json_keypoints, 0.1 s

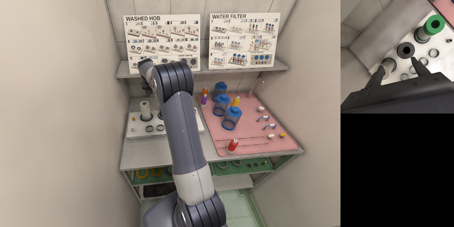R 659 -86 226, 20 -20 -96, -71 -71 0, 76. Base. Camera 16 119 738, 64 -30 -70, -43 -90 0
{"arm": {"points": [634.5, -61.5, 341.4, 692.9, -51.9, 226.5, 624.9, -119.8, 226.5]}, "base": [0.0, 0.0, 0.000]}

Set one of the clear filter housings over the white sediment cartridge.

{"arm": {"points": [615.5, -110.0, 343.8, 674.9, -100.7, 229.4, 608.7, -170.4, 229.7]}}
